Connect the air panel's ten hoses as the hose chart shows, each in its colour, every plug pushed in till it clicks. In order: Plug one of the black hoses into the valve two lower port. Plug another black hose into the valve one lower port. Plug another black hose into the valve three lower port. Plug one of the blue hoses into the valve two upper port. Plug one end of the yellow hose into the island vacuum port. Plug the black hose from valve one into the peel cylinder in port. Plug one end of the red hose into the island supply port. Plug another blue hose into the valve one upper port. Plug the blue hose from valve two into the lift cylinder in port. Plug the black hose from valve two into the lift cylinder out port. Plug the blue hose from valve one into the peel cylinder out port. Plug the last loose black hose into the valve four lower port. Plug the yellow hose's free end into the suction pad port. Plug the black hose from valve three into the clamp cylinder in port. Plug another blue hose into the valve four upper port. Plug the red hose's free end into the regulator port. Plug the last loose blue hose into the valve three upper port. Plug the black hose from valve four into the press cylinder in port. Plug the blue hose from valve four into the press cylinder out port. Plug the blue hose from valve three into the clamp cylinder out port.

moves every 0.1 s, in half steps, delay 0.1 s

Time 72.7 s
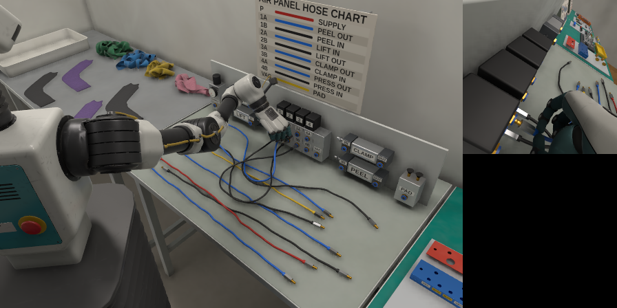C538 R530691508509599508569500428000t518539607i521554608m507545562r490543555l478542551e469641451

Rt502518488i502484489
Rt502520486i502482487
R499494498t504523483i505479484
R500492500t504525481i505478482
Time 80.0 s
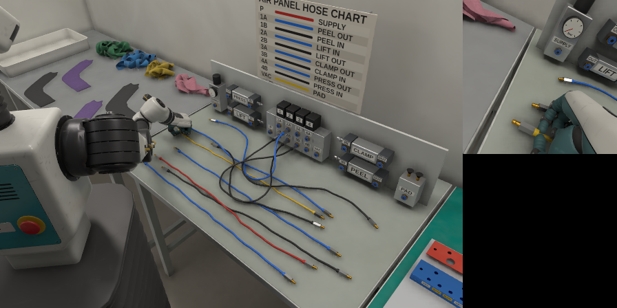C538 R434710553488598517582500557000t518538605i519553606m507543569r490540561l479540555e422648451

R497460497t501513493i502487493m500500497r500501497l500501498
R497460499t501511494i502489494m500500497r500501497l500501498
R499474498m500500497l500501498
Rm500501498r499501498
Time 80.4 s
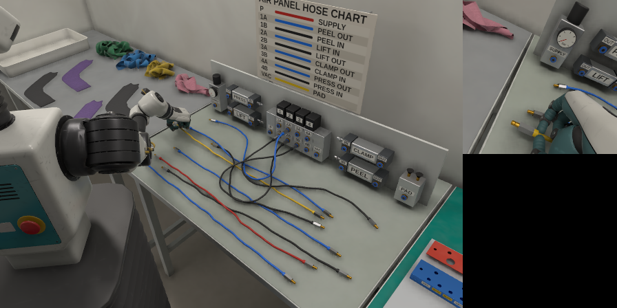C538 R434703553488598517582500557000t518537606i519553608m507543565r491541558l479541552e422649450

Rl500501499
Rm500502499r499502499
hold
R508492493500502500500
R525486481500508500500
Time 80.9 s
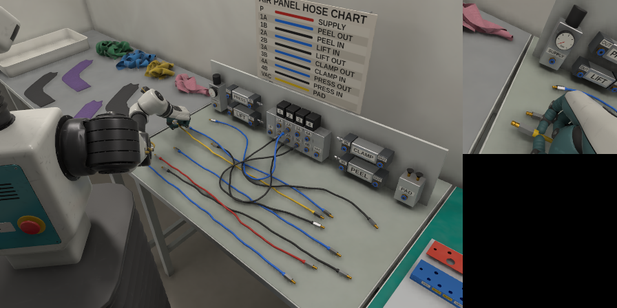C538 R434702553488598517582500557000t518537606i519553608m507545562r490543556l478542551e422649449

R549480465500516500500
R572474449502526499500
R586472442502530499500t501513493i502488493
R590472440500532500500t502516491i503486491
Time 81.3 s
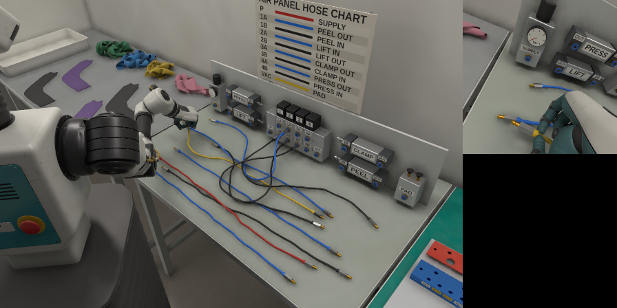C538 R445699545490598519589500546000t518537606i519553608m507546562r490543556l478542551e425655445

R588472441500530500500t502518489i503484489
R588472439500530500500t503520487i504482487
R589472438500532500500t503522485i505480485
R590470440500532500500t503520487i504482487
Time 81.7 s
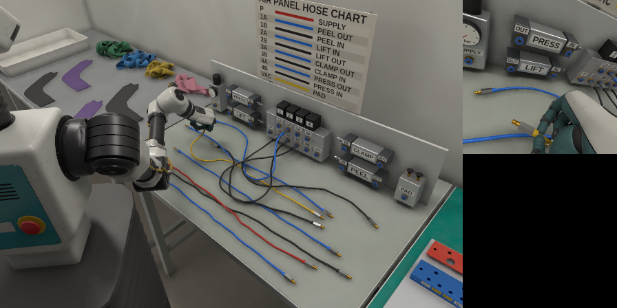C538 R464693533494597522597500525000t518537606i519553608m507546562r490543556l478542551e433662438

R588472441500532500500t503522485i505480485
R590472440499532498500
R588472441499530498500t503518489i504484489
R588470441502530499500t502514492i503487492m500500499r500501499
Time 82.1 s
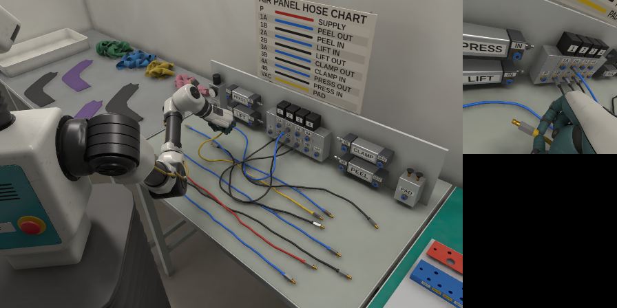C538 R483688521499597523600500503000t518538606i519553607m507546562r490543556l478542551e445665434

R588472441502530499500t501512493i502489493
R590478440500532500500
R590484440500532500500m500500501
R590492440499532498500
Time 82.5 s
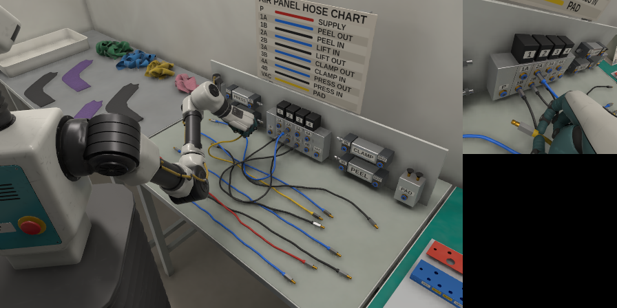C538 R502684509504597523598501480000t518537606i520553608m507546561r490543555l478542551e460666429

R589494438499532498500
R591496437500532500500
R592496439502532499500
R592498439501532497500
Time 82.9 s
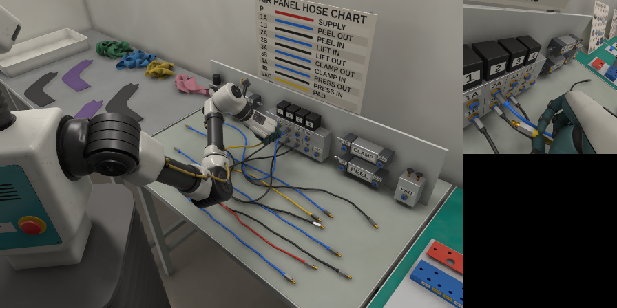C538 R522684497510597522591500459000t518537606i520553608m507546563r490543555l478542551e475662422

R586508442499530498500
R578524447500528500500
R567546458500524500500
R560566472499518498500
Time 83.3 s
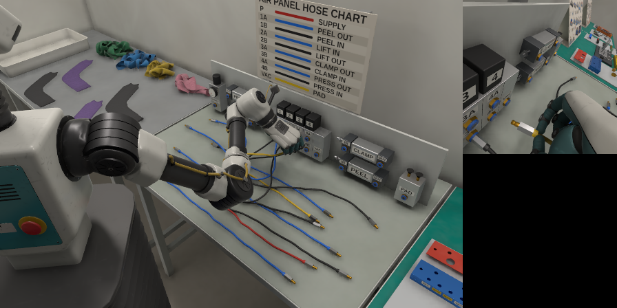C538 R539688486514597520580500441000t518537606i520553608m507546563r490543555l478542551e488657415

R550566484499512498500t502514492i502487492r500500501
R537554496500508500500t502516490i502485490
R522532502502504499500t502518488i503483488
Rt503521486i504482486
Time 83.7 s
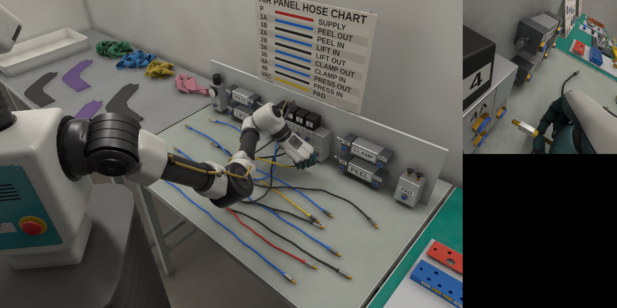C538 R549701483516597518575500434000t518537606i519553608m507546563r490543556l478542551e488656417

Rt503520487i504482487r500500499
Rt502516491i503486491m500500499l500500499
Rt501512493i502489493
R499496498
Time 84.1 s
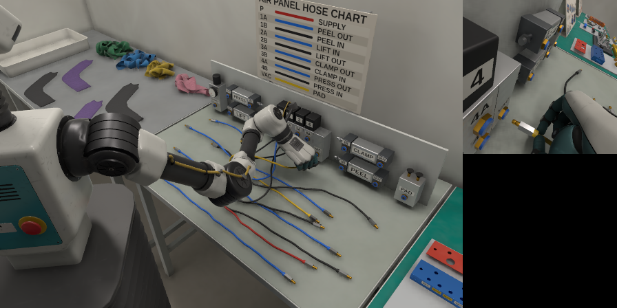C538 R550702484516597519575500434000t517537607i519553608m507546562r490543555l478542550e488656418

R504494499l500500501
R506492500m500500501
R507492501
R506496504
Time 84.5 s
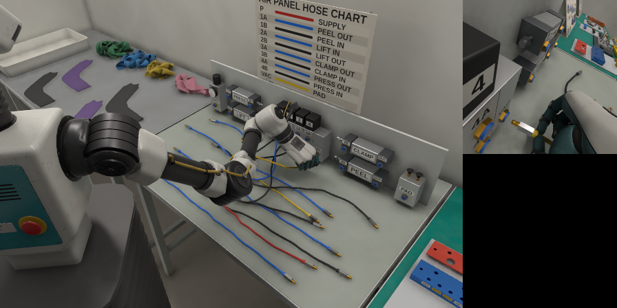C538 R551702484516597519575500434000t518537607i520553608m507546562r490543555l478542551e488656418

R504496505499500498500l501500500
R504496505
R504496505
R504496505
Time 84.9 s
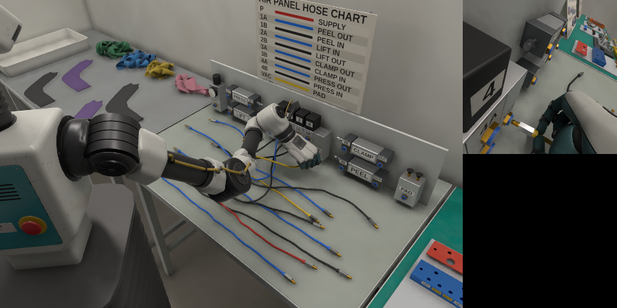C538 R553702485517597518575499434000t518537607i520553608m507546563r490543555l478542551e487655420

hold
R500494500
Rt502515491i502486491
Rt502514492i502487492
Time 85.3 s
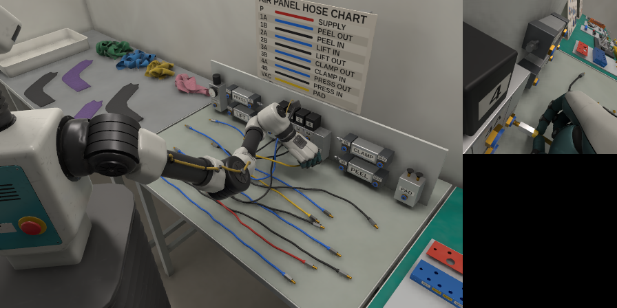C538 R553702486517597518575499434000t518537607i520553608m507546563r490543555l478542551e487655422

Rt502517490i503485490
R503496501t503520487i504482487
R507498508t503522485i504481485
R512498514t504524483i505479483
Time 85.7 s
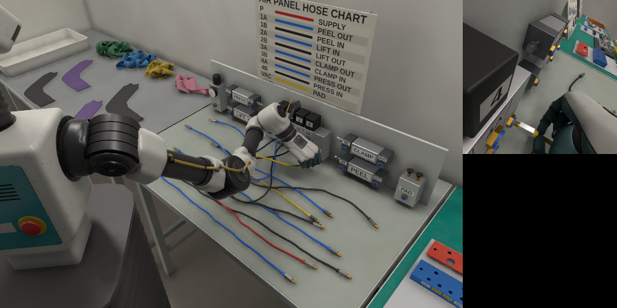C538 R554702486517597518575499434000t517537607i519553608m507546563r490543555l478542551e487654422

R516496517t504525482i505478482
R516494517
hold
hold
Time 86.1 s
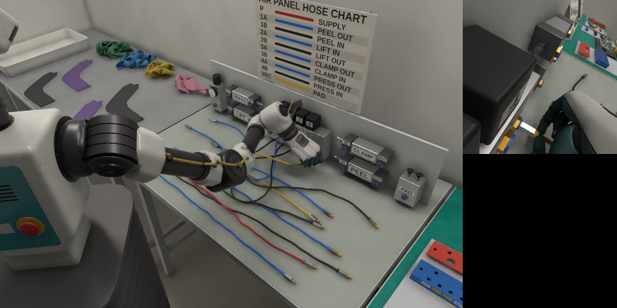C538 R555702488517597518575499434000t517537607i519553608m507546563r490543555l478542551e485652427

hold
R510494509
hold
hold
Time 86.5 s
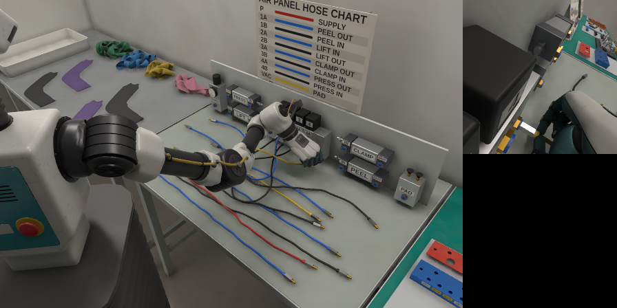C538 R555702488517597518575499434000t517537607i519553608m507546563r490543555l478542551e485652427

hold
hold
hold
R504494505t504524483i505479484m500499500r500500501
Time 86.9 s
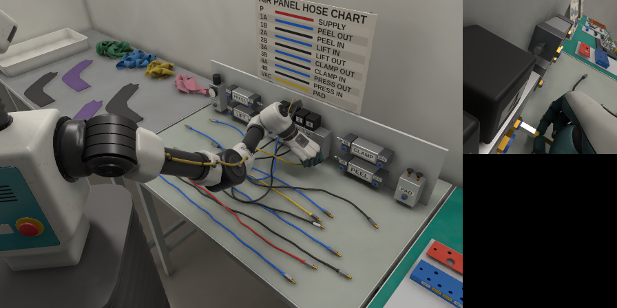C538 R555702488517597518575499434000t517537607i519553608m507546563r490543555l478542551e485652427

R500494500t503515491i503488491m500500502r500498502l501499503
R499494498t501501499i500502498m500499505r500499505l501497505
R499492498t501494500i499510500m499499510r500498509l500499506
R497488497t501493500i499511500l500499504
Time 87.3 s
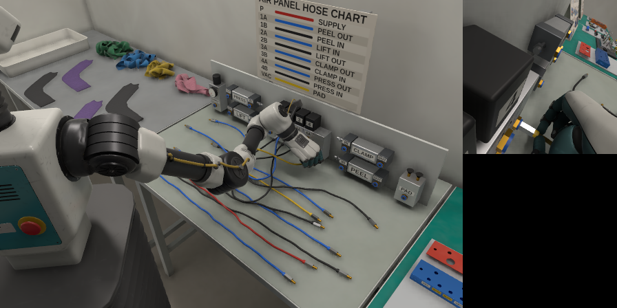C538 R555702488517597519575499434000t517537606i519554607m507545566r490542559l479540554e486653425

R495484493i499509501r500499505
R492478486501504502500t499490500i498510501m500500502l500500502
R491474478500508500500t499493500i499506500m500500502r500500501l500500502
R494472468500516500500
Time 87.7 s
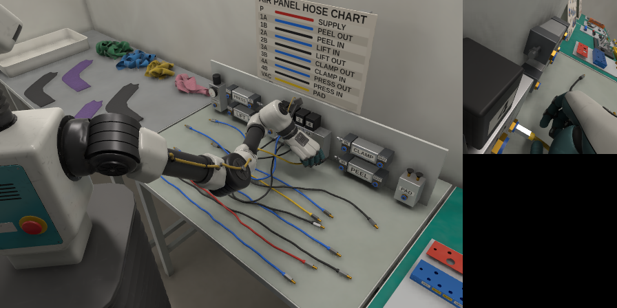C538 R554699486517597519574500433014t518527607i517567608m506544573r490540565l478540558e487653423

R496474458500522500500
R504482451502530499500l501499501
R510490451502534499500
R512496450502536499500
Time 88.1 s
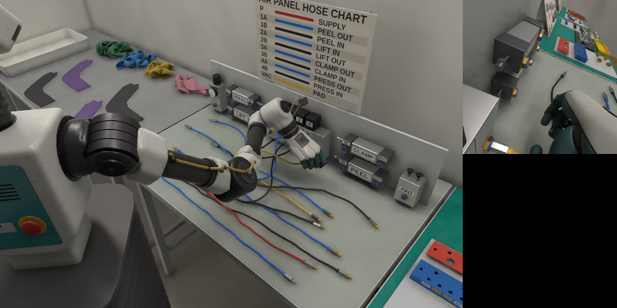C538 R555696478521596516561500421017t517524606i517569608m506544574r490541566l479539559e491653418

R513496452501536497500
R514498449499536498500
R514498449499536498500
R512500450501536497500
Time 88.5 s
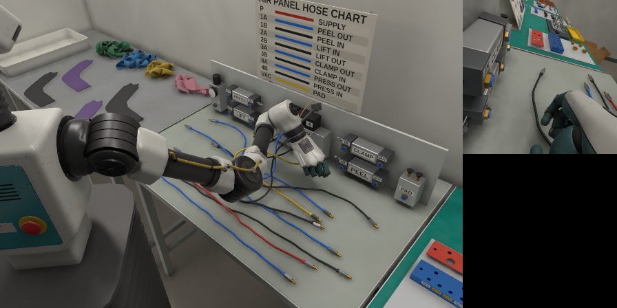C538 R558696468525596510539500408017t517524606i517569608m506544574r490541566l479539560e494651416

R512502450501536497500
R514506449501536497500
R513510452500534500500
R510510460500528500500
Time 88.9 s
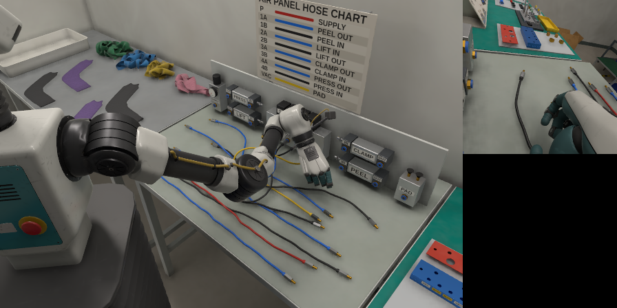C538 R562698457529596504514500401017t517524606i517569608m506544574r490541566l479539560e497648414

R505504470500520500500
R500500483499510498500
hold
R497496497500500500500
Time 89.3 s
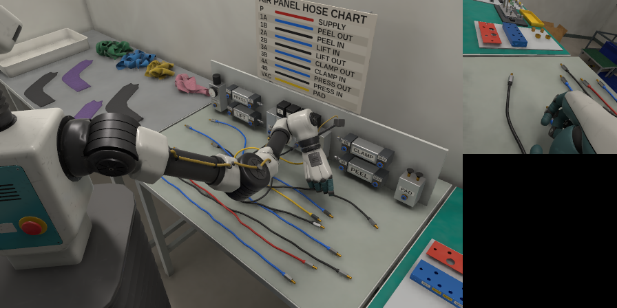C538 R563699452530595500502500400017t517524606i517569608m506544574r490541566l479539560e499647414

hold
hold
B503497495
B511487481
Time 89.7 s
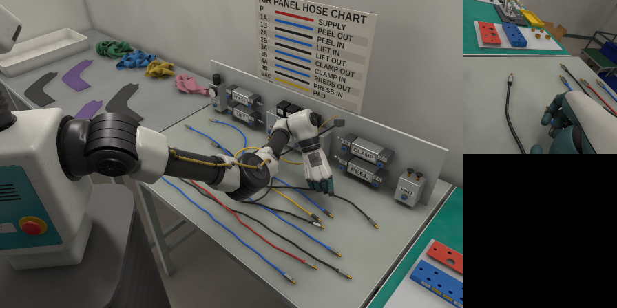C538 R563699452530596501502500400017t517524606i517569608m506544574r490541566l479539560e499647414

B520475465
B525468456
B525469457
B518477469
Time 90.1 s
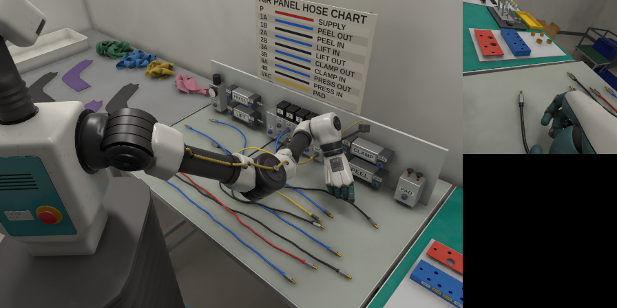C538 R580699443529596497492500400017t517524606i517569608m506544574r490541566l479539560e509647413

hold
hold
hold
hold
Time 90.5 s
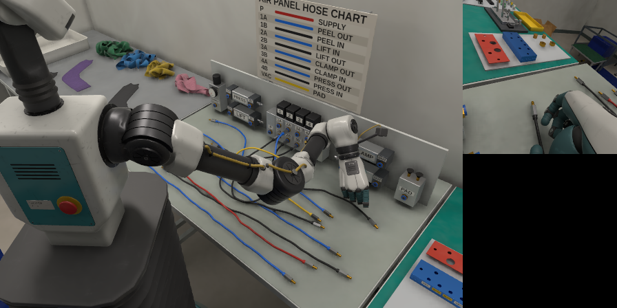C538 R586699439529595496488500401017t517524606i517569608m506544574r490541566l479539560e517647409

hold
hold
hold
hold
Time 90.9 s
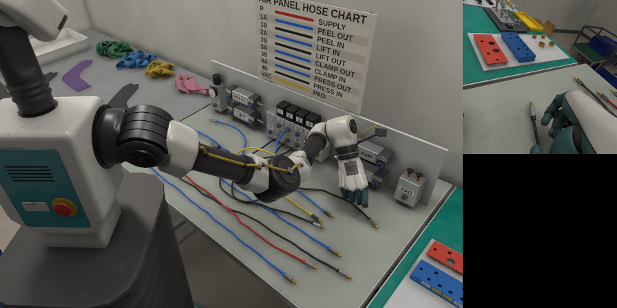C538 R586700439529596496488500401017t517524606i517569608m506544574r490541566l479539560e517647411

hold
hold
R497496490500506500500
R499496482500512500500
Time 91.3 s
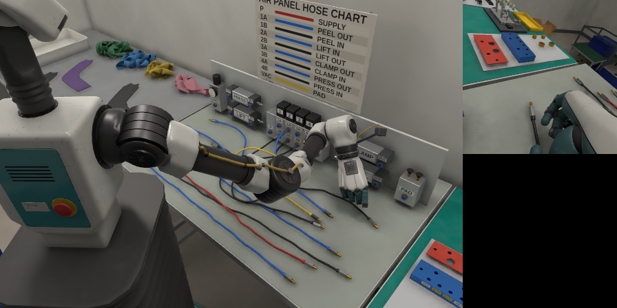C538 R586699439529596496488500401017t517524606i517569608m506544574r490541566l479539560e517647411

R500496472499518498500
R501496465499524498500
R501504462501526497500
R501510465502524499500
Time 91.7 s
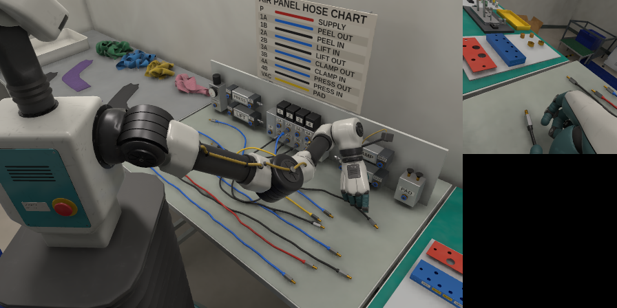C538 R587699434529595492474500404017t517524606i517569608m506544574r490541566l479539560e518646410

R499516470500518500500
R498514480500514500500
R497508490
hold
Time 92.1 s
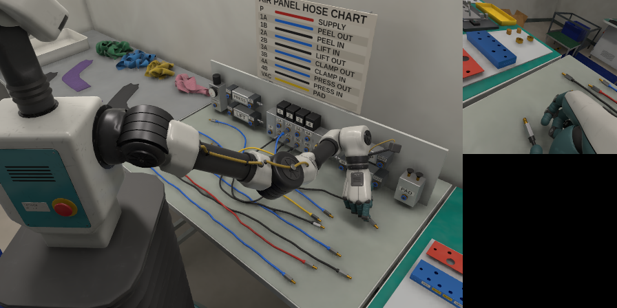C538 R587703428528595489462500408017t517524606i517569608m506544574r490541566l479539560e518645411

hold
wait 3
R494494497
hold
hold
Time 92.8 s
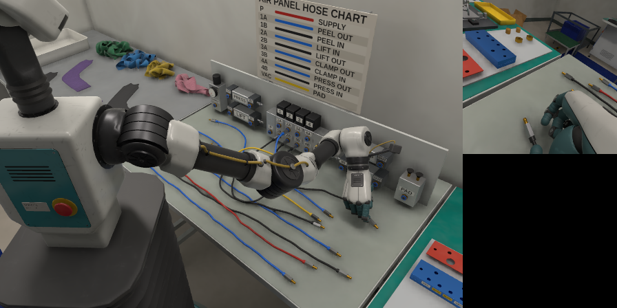C538 R587703428528595488462500408017t517524606i517569608m506544574r490541566l479539560e518645412

hold
R499518498499502498500
R499538498499504498500
R496540500
